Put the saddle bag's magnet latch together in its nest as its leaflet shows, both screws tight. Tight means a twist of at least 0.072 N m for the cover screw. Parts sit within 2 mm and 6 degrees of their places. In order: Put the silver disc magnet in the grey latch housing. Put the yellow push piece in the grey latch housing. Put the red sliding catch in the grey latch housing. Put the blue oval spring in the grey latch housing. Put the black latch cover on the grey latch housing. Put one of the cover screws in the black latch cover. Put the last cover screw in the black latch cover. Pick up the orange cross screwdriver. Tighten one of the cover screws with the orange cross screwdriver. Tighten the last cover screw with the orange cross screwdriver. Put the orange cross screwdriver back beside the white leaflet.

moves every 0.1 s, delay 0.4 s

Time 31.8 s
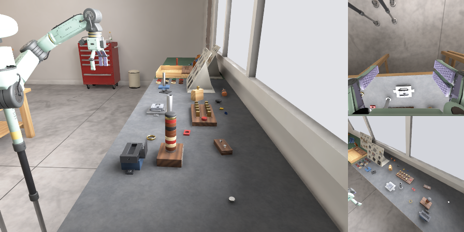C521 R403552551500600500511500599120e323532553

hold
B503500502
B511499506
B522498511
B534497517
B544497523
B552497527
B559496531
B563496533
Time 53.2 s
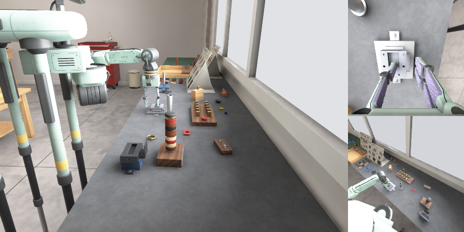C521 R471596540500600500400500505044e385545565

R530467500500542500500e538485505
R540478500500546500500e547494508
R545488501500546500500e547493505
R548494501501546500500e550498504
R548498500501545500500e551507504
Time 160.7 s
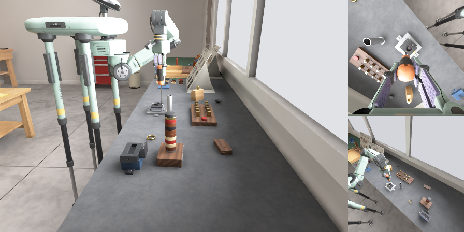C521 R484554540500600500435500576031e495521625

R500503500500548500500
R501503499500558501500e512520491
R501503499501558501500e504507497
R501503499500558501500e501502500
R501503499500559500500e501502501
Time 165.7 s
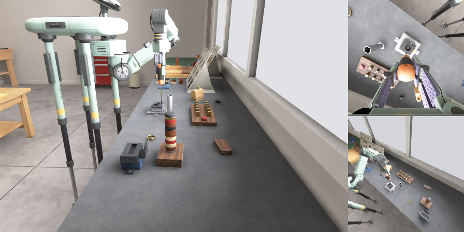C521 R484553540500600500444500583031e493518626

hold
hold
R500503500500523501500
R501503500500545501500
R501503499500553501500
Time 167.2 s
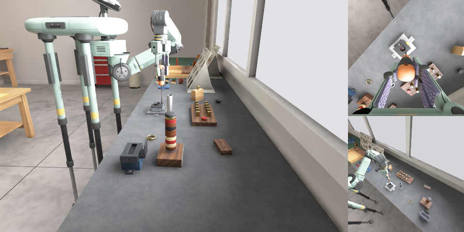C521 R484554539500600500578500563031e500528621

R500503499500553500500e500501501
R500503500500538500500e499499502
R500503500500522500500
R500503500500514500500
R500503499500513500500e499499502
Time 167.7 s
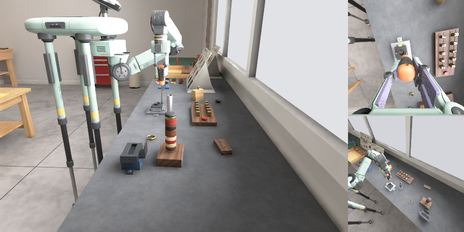C521 R484555539500600500595500469031e501529620

R500503500500512500500e495492506
R500503500500512500500
R500503500500513500500
R500503499500512500500e503506498
R500503500500512500500
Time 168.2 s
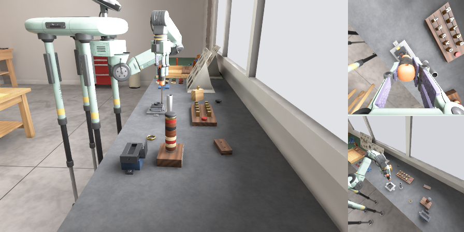C521 R484555539500600500577500436031e500529620

R500503500500512500500e499499503
R501503500500513500500e496493506
R501503500500512500500
R500503499500512500500
R500503499500512500500e503506498
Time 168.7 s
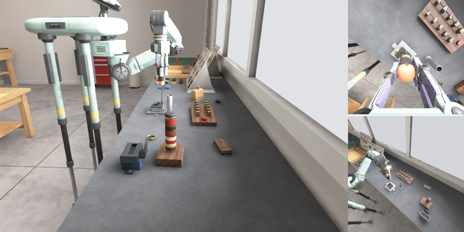C521 R484555539500600500562500421031e501529620

R500503500500513500500
R500503500499513500500e499499503
R500503500500513500500e496493506
R500503500500513500500
R500503500500515500500e502505499
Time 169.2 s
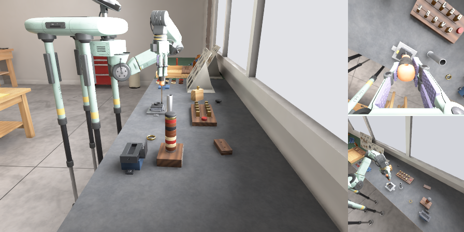C521 R484555539500600500544500410031e500528620

R501503499500518500500
R500503500500520500500e502504500
R500503500500519500500e498497504
R500500500500494500500e501502499
hold
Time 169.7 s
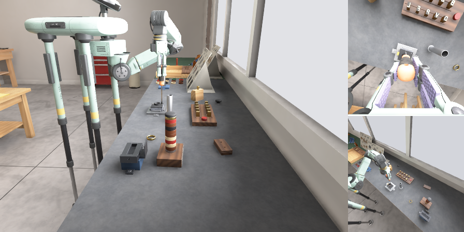C521 R484555539500600500520500402031e500528621

hold
hold
hold
R501502500500512500500e497495504
R501503500500521500500e498497504
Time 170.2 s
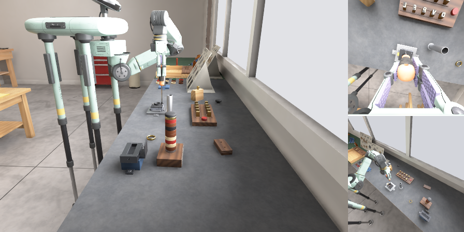C521 R484555539500600500515500401031e501529620

R500504500500515500500
R500504500500507500500
hold
hold
R500503499500497500500
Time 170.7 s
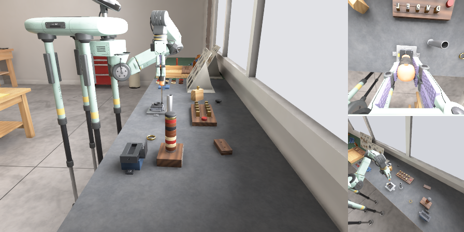C521 R484555539500600500498500400031e500528621

R500502499500494500500
R501501499500495500500
R501499500
R500496500
R500494500
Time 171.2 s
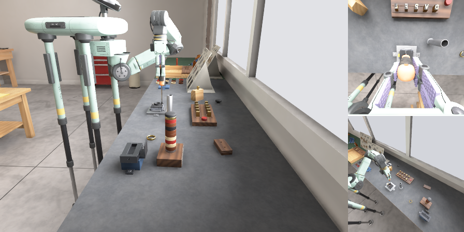C521 R484555539500600500498500400031e500528621

hold
hold
hold
R498495500500496500500e496493502
R497490500500490500500e493487503
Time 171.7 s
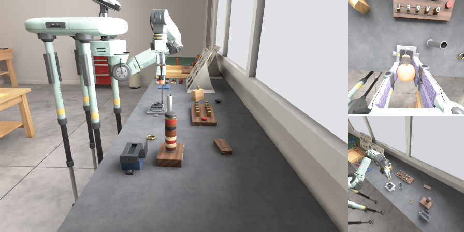C521 R484553539500600500502500400031e500527621

R496491501500478500500e489482506
R495495501500465500500e485478510
R494498501500455500500e489485507
R494499501500449500500e495493503
R494500500499446500500e500500501
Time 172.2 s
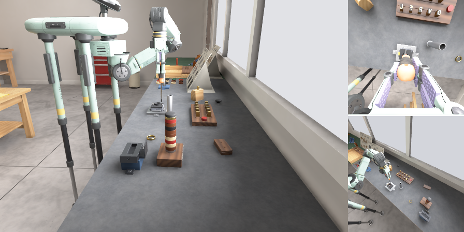C521 R483550539500600500512500401031e498524621

R494499501500445500500e502503499
R494499501500445501500e500500500
R494500501500445501500e499499500
R494500501500445500500e499498500
R494500500500445500500e499499500
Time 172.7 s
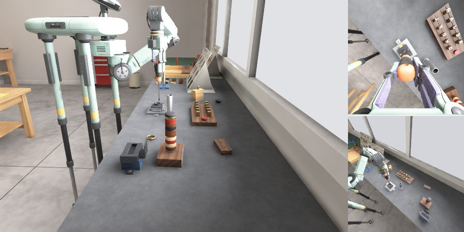C521 R480550539500600500585499447031e494518624

R494500500500445500500e500500499
R494500501500446500500e502502498
R494500501500445500500e500499500
R494500501500446500500e500499500
R494500501500446500500e502502498
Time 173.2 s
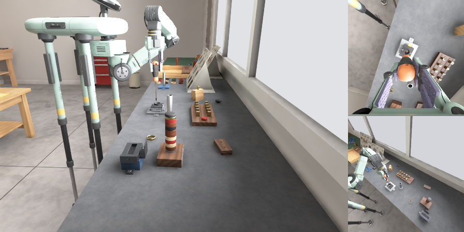C521 R477550540500600500590500543031e493517624

R495501501500446500500e503504498
R496502500500451501500e500500501
R497503500500457500500e501501500
R498504501500470500500e501502501
R499504500500483500500e499500502
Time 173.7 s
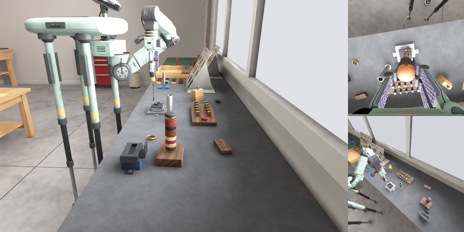C521 R474550540501600500511500599031e494518623

R500502500500493500500
hold
hold
R500500500500500500500
hold
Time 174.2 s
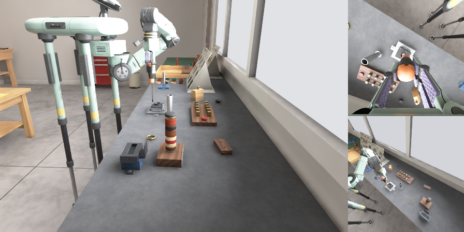C521 R473552540500600500455500589031e494518623

hold
R500503500
R501505500
R501506500
R500505500
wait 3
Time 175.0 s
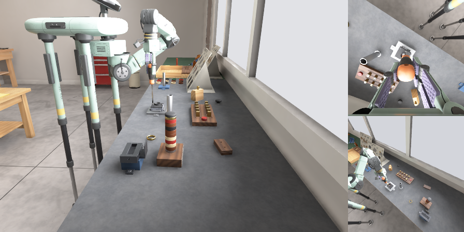C521 R473553540500600500455500589031e494518624

R501504500500524501500
R501504499500547501500
R501504498500557501500e519529484
R501504498500558500500e510516491
R500503498499559500500e505508497
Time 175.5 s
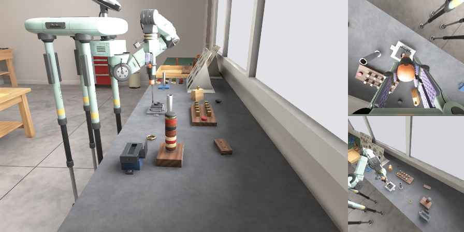C521 R473553540500600500458500591031e494518624

R500503498499559500500e502504499
R500503498499559500500e501503500
R499503498499558500500e500501500
R499503498499559501500e500501501
R499503498499559501500e500501501
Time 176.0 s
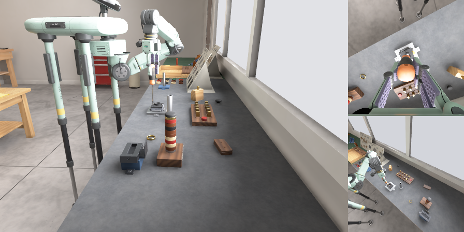C521 R473554540500600501557499582031e501528618

R498503498499559501500e501502500
R498503499499558501500e502504500
R498503499499559501500e502504500
R498503500499559501500e501504501
R498503500499558501500e501503501
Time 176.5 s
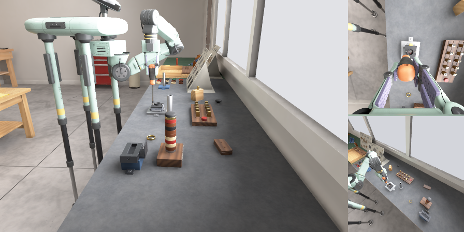C521 R473554539500600501599500489031e501528617

R499503500500557501500e501502502
R499503500500557501500e501502502
R499503501499559501500e499500505
R499503501499560501500e499500506
R500503501499558501500e500502504
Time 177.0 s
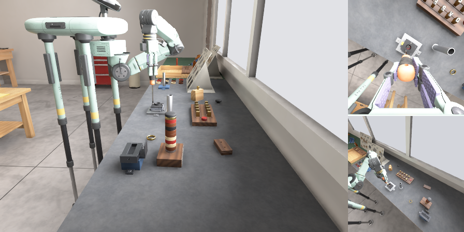C521 R472554539500600501538500407031e501528616

R500503501500558501500e501504502
R501502501500554501500e503507500
R500499500499532501500
R500496499499504501500e498496502
R500495499500475501500e489481511
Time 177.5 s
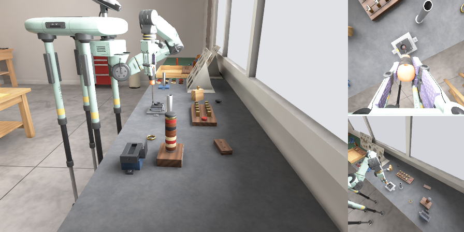C521 R471554540501600501437501422031e501527617

R499496499499454500500e485477514
R499498499500444500500e483475514
R500499499500443500500e489484508
R501500499500443500500e497495502
R501501498500444500500e502502499
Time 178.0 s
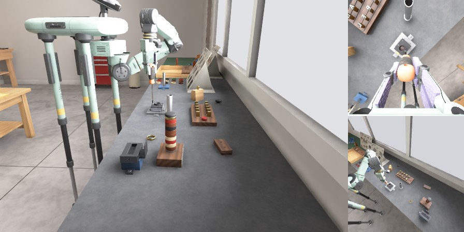C521 R472552540500600501427500431031e499525619

R501500498500443500500e501501498
R501499499500443500500e500500499
R501499500500443500500e500500500
R501500500500444500500e500500500
R501500500500443500500e499499500
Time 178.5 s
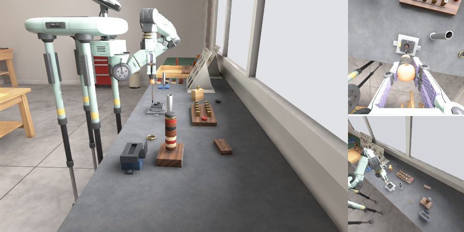C521 R472552539500600500524500403031e495519622

R502500500500443500500e498498501
R502500500500444500500e501502499
R501500501500443500500e502503499
R501500501500443500500e500500501
R501500501500443500500e499499502
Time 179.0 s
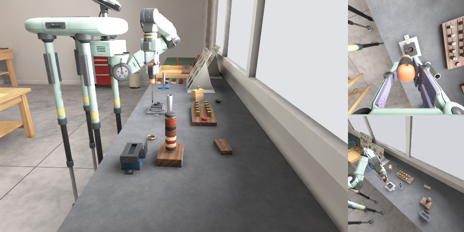C521 R472552539500600500596500473031e495519622

R501500501500443500500e499499502
R500499502500443500500e499500502
R500499502500442500500e500500502
R500500502500442500500e500500502
R499500501500443500500e499499502
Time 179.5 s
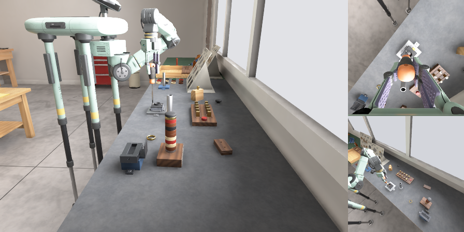C521 R473552539500600500571500570031e495519623

R499501501500447500500e501502500
R499502501500467500500
R500504500500488500500e502503500
R500505500
R500505500
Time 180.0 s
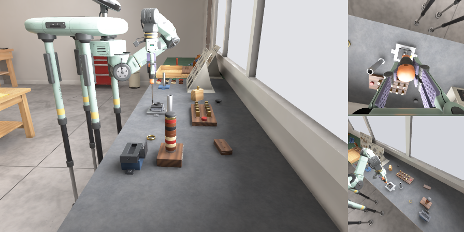C521 R473552540500600500473500596031e494518624

hold
hold
R501503499500524501500
R501503499500548501500
R501503498500558501500e516525485
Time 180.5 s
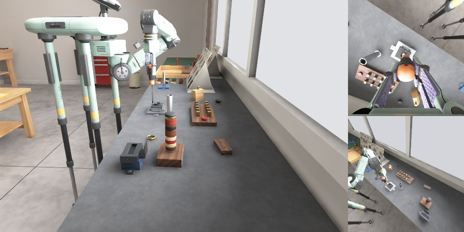C521 R473554541501600500455500589031e495520624

R500503498500559501500e506511493
R500503498500559500500e502504498
R500503498500559500500e502503498
R500503498500560501500e502503498
R499503499500558500500e501502499
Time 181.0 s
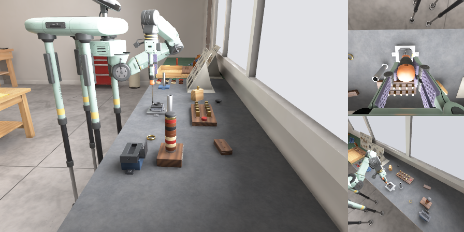C521 R473554540500600500518500598031e500527619

R498503499499558500500e501502500
R499503499500559500500e500500500
R499503499500560501500e500500500
R499503499500558501500e500501501
R498503500500559500500e501502500
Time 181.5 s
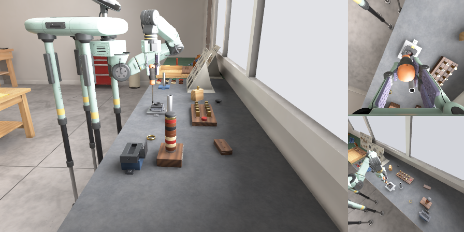C521 R473554539500600500595500532031e501528617

R498503500500558500500e501502500
R499503500500559501500e502504500
R499503501500559501500e501503501
R499503501500560501500e501503502
R499503501500559501500e500501502
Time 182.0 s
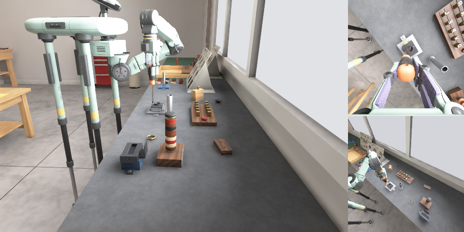C521 R472554539501600500573500432031e501528617

R499503501500560501500e500501503
R500503501500559501500e499500505
R500503501500559501500e499500504
R501502501500555501500e501502503
R500499501500533501500e500500502
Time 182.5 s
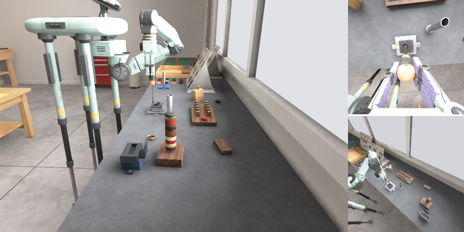C521 R472554540500600501476501403031e501528617

R500496500500505501500
R499495499500476501500e488481510
R499496499500455500500e481470516
R500498499500444500500e485478512
R500499498499442500500e495493504
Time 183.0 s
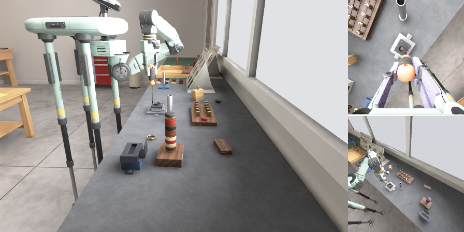C521 R472554540501600500413501451031e501528618

R501500498499444500500e501502499
R501500499500444500500e502502498
R501500499500443500500e501501498
R501500499500442500500e500499499
R501500499500444500500e499498499
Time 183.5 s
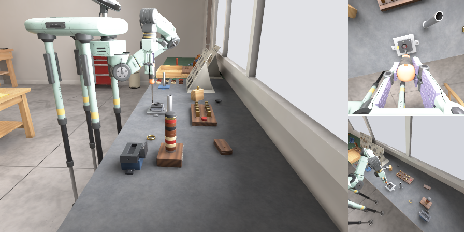C521 R471552540500600500482500402031e495519622

R501500499500443500500e498498500
R501500500500443500500e501502499
R502499501500442500500e502503499
R502499501500443500500e500500501
R501500500500442500500e499499502
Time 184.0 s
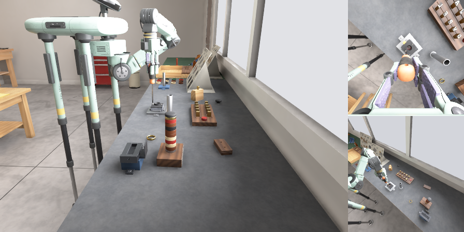C521 R472552539500600500576500435031e495519622

R500500500500442500500e499499502
R501500501500444500500e500500502
R501500502500444500500e500501502
R501500502500442500500e500501502
R500500502500443500500e499499503
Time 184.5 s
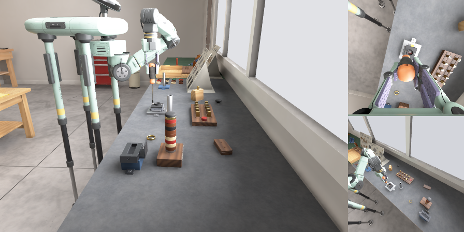C521 R473552539500600500593500536031e495519622

R499499501500443500500e498497503
R499500501500443500500e499499502
R499500501500448500500e504506499
R500502501500467500500e505508498
R500505500500488500500
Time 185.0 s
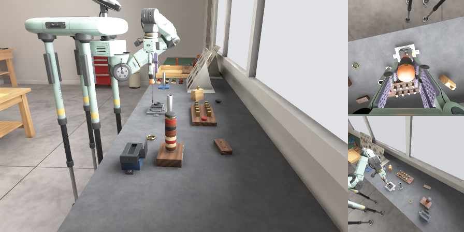C521 R473552540500600500515500599031e494519623

R500506500
R500504500
R500503500
hold
hold
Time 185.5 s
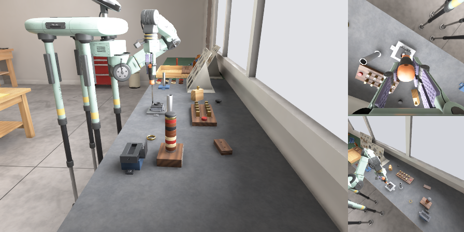C521 R473554540500600500455500589031e495520623

R500503500500523500500
R501503499500547500500
R501503498500557501500e515523486
R501503498500559501500e506509494
R500503498500558500500e501502499
R500503498500558500500e500501499
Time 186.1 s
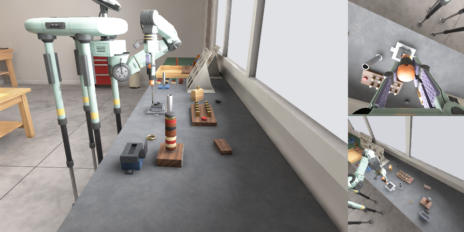C521 R473554540501600500476501597031e497523622

R500503498500559500500e501502499
R499503499500559500500e501502499
R499503499500559500500e501502499
R499503499500558500500e501502499
R499503499500559500500e501501499
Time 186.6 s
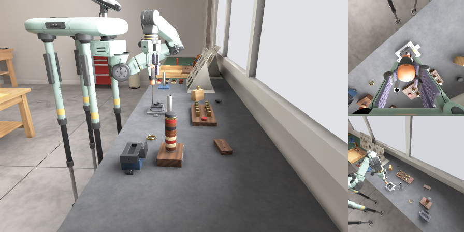C521 R473554540500600500573500568031e501528618

R498503499500559500500e500500501
R498503500500560500500e500500501
R499503500500559501500e500501502
R499503500500560501500e501502501
R499503500500558501500e501503501
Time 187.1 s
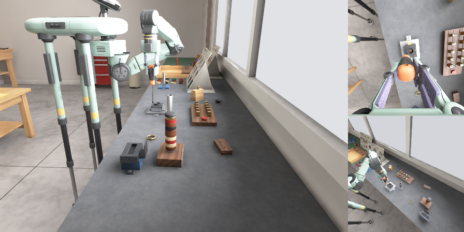C521 R472554539500600500595500469031e501528617

R499503501500559500500e502504501
R499503501500559501500e502504501
R500503501500558501500e501503502
R500503501500558501500e500502504
R500503501500558501500e499500505
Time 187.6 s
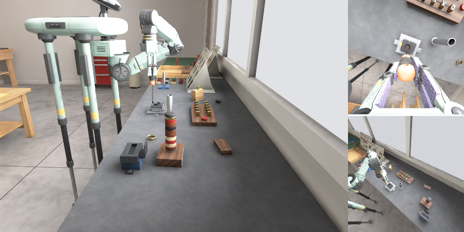C521 R472554539500600501517501402031e501528617

R500502501500554501500e498497506
R500499501500533501500e496494506
R500496500500505501500
R500495499500475501500
R499496499500454500500
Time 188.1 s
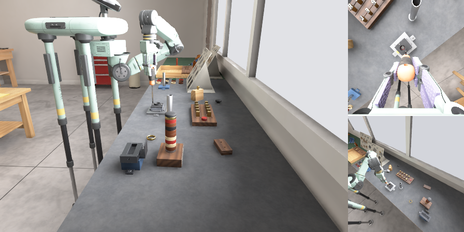C521 R472554540501600500422501437031e501528617

R500498499499445500500e487481510
R500499499499443500500e496494503
R501500498500443500500e502501498
R501501498500443500500e501501497
R500500498500442500500e499499499
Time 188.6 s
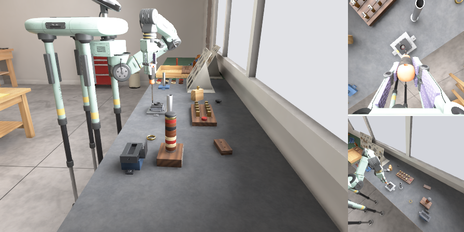C521 R471552540500600501443501418031e496521621

R500500499500442500500e498498500
R501499500500444500500e502502499
R502499500500443500500e502502499
R502500500500443500500e500500500
R501500500500444500500e499499501
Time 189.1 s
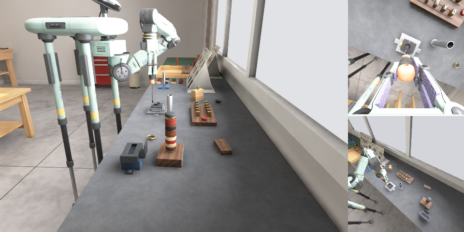C521 R472553539500600500544500410031e495519622

R501500500500443500500e499499501
R501500501500443500500e500500501
R501500501500442500500e500501501
R501500501500443500500e500500502
R501500501500442500500e499499502
